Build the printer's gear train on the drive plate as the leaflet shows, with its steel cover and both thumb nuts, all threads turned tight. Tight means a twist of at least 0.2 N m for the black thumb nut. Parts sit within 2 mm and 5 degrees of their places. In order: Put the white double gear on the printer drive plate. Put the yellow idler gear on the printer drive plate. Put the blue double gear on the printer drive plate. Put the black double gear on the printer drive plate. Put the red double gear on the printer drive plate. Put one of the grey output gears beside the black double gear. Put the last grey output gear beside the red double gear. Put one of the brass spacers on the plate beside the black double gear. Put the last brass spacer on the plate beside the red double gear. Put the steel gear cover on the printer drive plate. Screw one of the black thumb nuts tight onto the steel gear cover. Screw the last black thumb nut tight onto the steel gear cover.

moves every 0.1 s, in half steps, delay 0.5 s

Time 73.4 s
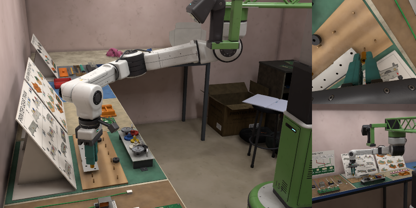C519 R449638499500600500479500402012e478572576

R593500546500514498500e509514556
R593500546500514498500e510514550
R593502546500512498500e511514544
R589504543500512498500e511516540
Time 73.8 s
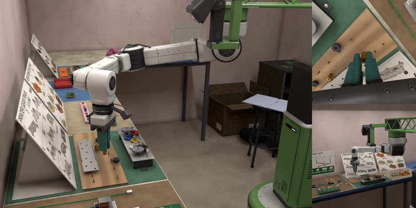C519 R460631504499600499472499404012e477570584

R572508535500510498500e510516529
R551512524502506500500e508516517
R527514513e505512509
R511514505
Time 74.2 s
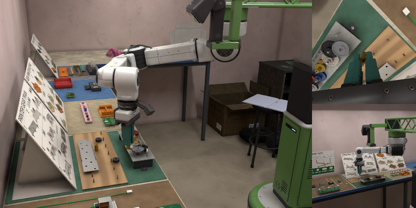C519 R482631515500600500461499408012e480574598

R502514500500500498500
R500514500
hold
hold
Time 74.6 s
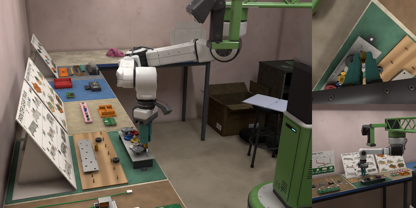C519 R493633521499600500457500410012e482577602

hold
R500514500
R500528500
R500536500
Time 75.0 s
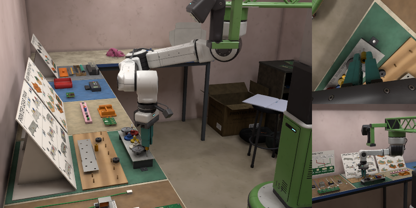C519 R493636521500600500457500410012e482578603

R500532500500500502510
R500520500500500502507
R500508500
hold
